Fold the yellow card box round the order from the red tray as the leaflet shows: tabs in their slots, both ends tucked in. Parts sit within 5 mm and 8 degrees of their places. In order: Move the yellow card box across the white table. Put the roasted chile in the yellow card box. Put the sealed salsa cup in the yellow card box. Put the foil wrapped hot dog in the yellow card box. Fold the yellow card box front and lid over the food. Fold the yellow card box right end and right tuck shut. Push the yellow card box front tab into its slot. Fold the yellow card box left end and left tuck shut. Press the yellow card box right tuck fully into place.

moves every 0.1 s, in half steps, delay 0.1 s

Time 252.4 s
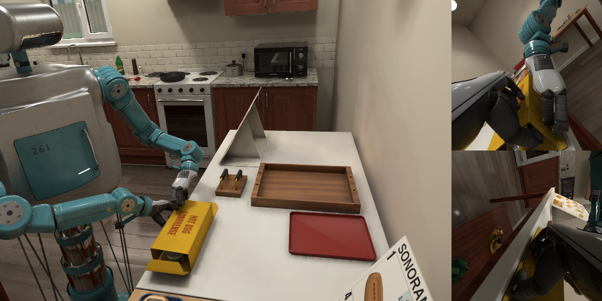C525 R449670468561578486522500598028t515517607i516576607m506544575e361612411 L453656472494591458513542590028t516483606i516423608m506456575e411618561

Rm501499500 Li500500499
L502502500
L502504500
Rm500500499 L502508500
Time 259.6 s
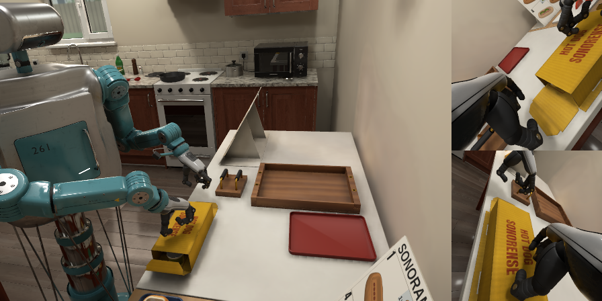C525 R457652440500600500575500567028t516517607i516577607m506543574e374590400 L466651498501600495410503543028t516483607i516423607m506456575e389621556

R498526496 L509506507505464509500e519516474
R495522495 L509506507505462509500e524514479
L509506507505462507500e524514479
L511510507505464507500e521514477
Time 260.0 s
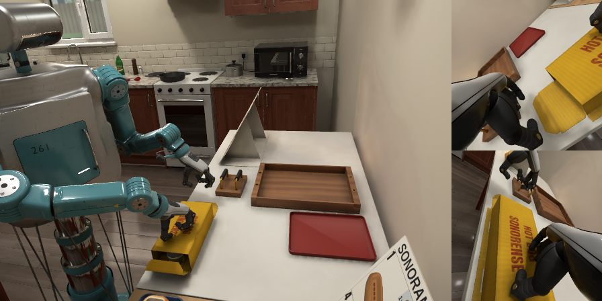C525 R456655440500600500575500567028t516518606i516577607m506543574e374592401 L467652500495600498401496516028t516483607i516423607m506456575e393624552

R498520496 L508514503505464505500e524510479
Rt500498501 L508520501502462504500e520508484
Ri500500502 L508524499502462502500e519506488
Ri499500502 L506528497500462502500e510508479
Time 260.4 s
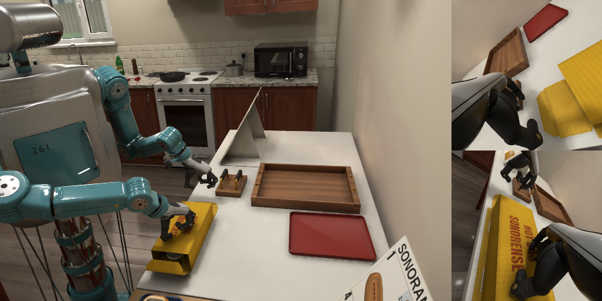C525 R456655440500600500575500567028t516518606i516577607m506543574e374592401 L469655501492600499401492488028t516483607i516423607m506456575e398626548

Ri499500502 L508528497500462500500e509508477
L505530495500464500500e514506480
L505528495500466500500e518504486
L504522498500472500500e515504490
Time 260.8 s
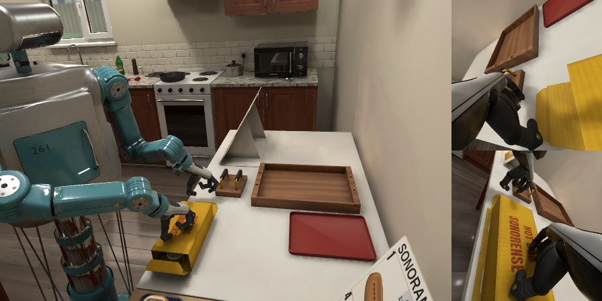C525 R456655440500600500575500567028t516517607i516576607m506543574e374592401 L469661501492600496408492461028t516483607i516423607m506456575e400628544

L504514500500480500500e513502492
L502508500
Ri499501502
hold
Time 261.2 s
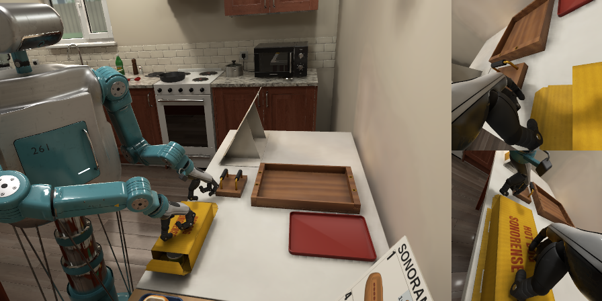C525 R456655440500600500575500567028t516517607i516576607m506543574e374592401 L470664500493600495415492448028t516483607i516423607m506456575e402628542

Ri499502502
L504504500
L504516500500498500500
L504530498
L502532496
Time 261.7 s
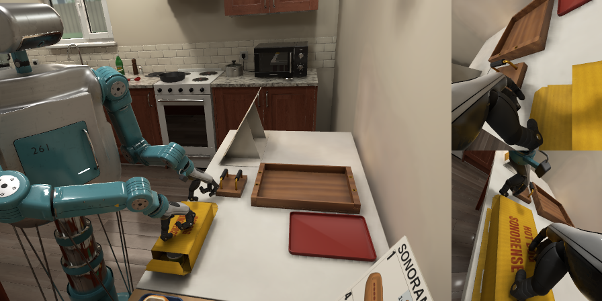C525 R456655440501600500575500567028t516517607i516576607m506543574e374592401 L470665500493600495415492448028t516483607i516423607m506456575e402628542

Rt499499500i499503502 L502526496
L501514494
L501506488
L498502486
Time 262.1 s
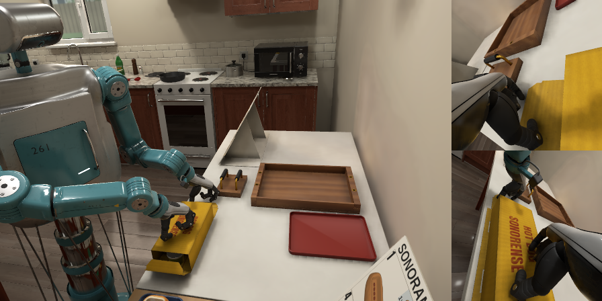C525 R456655440501600500575499567028t516517607i516576607m506543574e374592401 L470670499493600495415492447028t516483607i516423607m506456575e401629540

L498502486
Rt500499500
hold
Ri499504502
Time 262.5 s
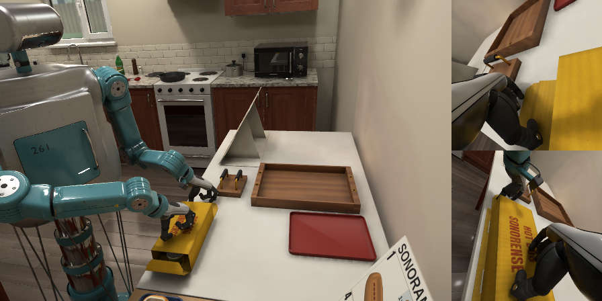C525 R456655440501600500575499567028t516517606i516576607m506543574e374592401 L469670498494600496416492447029t516483607i516421607m506456575e401629540

hold
L503502492i500503500
L501498492504502496500
L501492492509502489500i500504500
L501492492514502482500i501505500
L501496490515502476500i501505499e496498502
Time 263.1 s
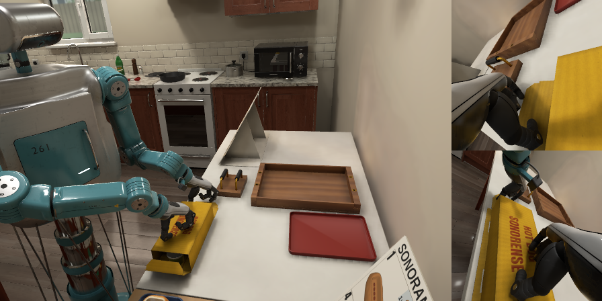C525 R456655440501600500575499567028t516517606i516577607m506543574e374592401 L470669498498600499416497447029t516483607i516421608m506456575e401629539

Ri499504502 L500494486514502478500i501505499e502498504
L500490482510502485500e510500501
L499488478502502498500i501506498e511502495
L497490476491504511500i501507498
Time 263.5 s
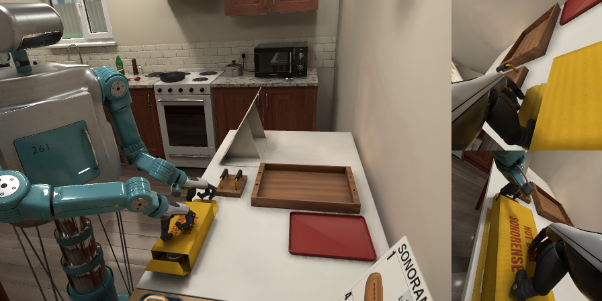C525 R456655440501600500575499566028t516517606i516577607m506543574e374592401 L470667497512599508417515447029t516483607i515420609m506456575e401629540

Rt500498501 L497492478484506522500i501508498
L498496482481508530500i501507498
L498498484480512535500
L497500488482516534500i501505500
